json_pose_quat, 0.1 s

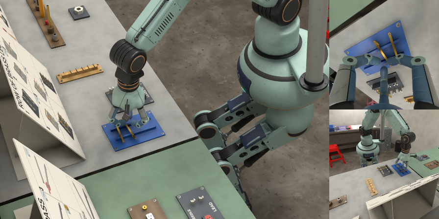R 477 280 836, 0 -1 -100, 75 -67 1, 17, tips 0 -17 132, 14 8 133, -15 8 133. Camera 615 1378 2005, -15 -69 -71, -98 18 4
{"arm": {"position": [0.477, 0.280, 0.836], "rotation": [0.004, 0.912, 0.409, 0.001], "gripper": 0.017, "thumb": [0.000, -0.017, 0.132], "index": [0.014, 0.008, 0.133], "middle": [-0.015, 0.008, 0.133]}}

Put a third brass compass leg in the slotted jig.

{"arm": {"position": [0.477, 0.280, 0.833], "middle": [-0.014, 0.008, 0.133]}}
